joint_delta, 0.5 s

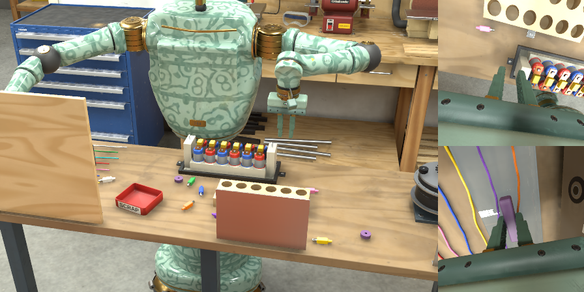R joints 89 54 -105 54 -105 83 -115, 538 -508 21, 0 0 -100, 100 1 0, 17. L joints 95 78 -83 132 132 -115 -88, 347 326 175, 0 0 -100, 0 -100 0, 21. Torso joints 341. Base. Camera 1770 442 917, -85 -19 -49, -21 98 -1

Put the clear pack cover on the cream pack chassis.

R583533483560465577496483 L500500500500500500499500 B500500500
